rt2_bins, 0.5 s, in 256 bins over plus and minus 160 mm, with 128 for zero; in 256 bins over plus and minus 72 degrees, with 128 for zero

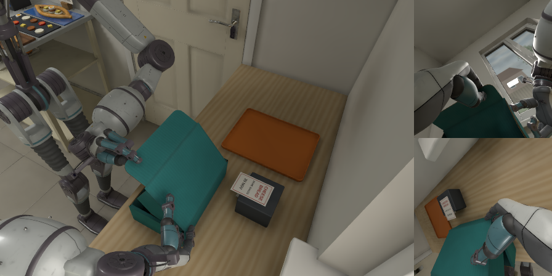R 730 -203 133, -34 92 -18, 44 -1 -90, 72, tips 21 -4 153, 23 123 154, 9 54 93. L 583 -165 232, 100 -3 -7, -7 0 -100, 0, tips 21 -58 150, 24 -74 155, 9 -56 79. Base. Camera 919 -467 783, -28 61 -74, 89 45 3

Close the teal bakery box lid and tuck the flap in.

0 128 128 128 128 128 128 105 128 128 128 127 126 128 128 128 128 128 128 106 128 122 128 255 128 127 127 128 128 128 128 128 128 128 128 128
